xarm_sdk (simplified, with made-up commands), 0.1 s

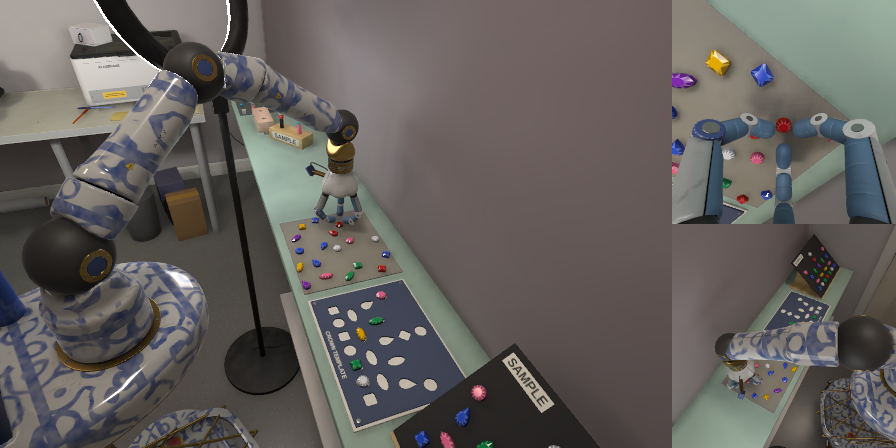R 611 18 862, -1 0 -100, 95 -30 -1, 23, tips 0 -19 132, 17 10 133, -17 9 132. Base. Camera 43 -568 1467, 55 58 -60, 73 -68 1
arm.set_servo_cartesian([610.8, 18.0, 861.5, -179.6, 0.3, 72.5])
arm.set_gripper_position(137)
arm.move_thumb(0.0, -19.3, 132.4)
arm.move_index(17.1, 9.6, 132.7)
arm.move_middle(-17.0, 9.4, 132.4)
base.move(0.0, 0.0, 0.0)

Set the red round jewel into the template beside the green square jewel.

arm.set_servo_cartesian([610.4, 17.2, 851.1, -179.6, 0.3, 72.4])
arm.set_gripper_position(139)
arm.move_thumb(0.0, -19.2, 132.4)
arm.move_index(17.3, 9.8, 132.9)
arm.move_middle(-16.5, 8.9, 132.4)
base.move(0.1, 0.0, 0.0)
